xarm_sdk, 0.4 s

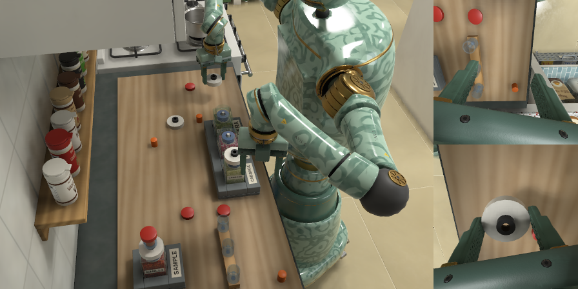R 325 -216 108, 1 0 -100, 97 22 1, 58. L 300 342 242, -1 0 -100, -97 24 1, 70. Base. Camera 517 1010 1037, -11 -69 -71, -99 16 0
right.set_servo_cartesian([325.4, -215.8, 108.5, 179.5, 0.2, 103.0])
right.set_gripper_position(449)
left.set_servo_cartesian([300.0, 342.1, 241.7, 179.6, 0.0, -104.2])
left.set_gripper_position(543)
base.move(0.0, 0.0, 0.0)

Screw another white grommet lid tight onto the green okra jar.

right.set_servo_cartesian([328.7, -131.3, 149.6, 179.5, 0.1, 134.1])
right.set_gripper_position(411)
left.set_servo_cartesian([299.9, 342.2, 241.8, 179.6, 0.0, -104.1])
